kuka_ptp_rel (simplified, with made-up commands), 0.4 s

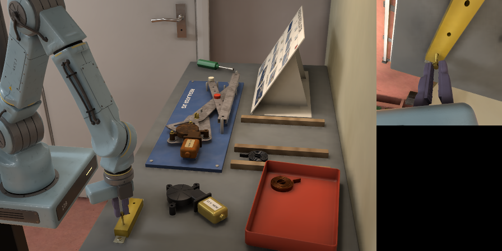R joints 28 25 3 127 -12 32 20, 412 -169 51, 0 0 -100, 78 63 0, 9. Torso joints 572. Base. Camera 768 -1007 727, -19 87 -46, 98 20 -4

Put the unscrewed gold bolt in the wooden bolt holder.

PTP_REL {A1 -0.13, A2 0.80, A3 -0.13, A4 0.18, A5 0.21, A6 -1.13, A7 0.39}
GRIP(0.0)
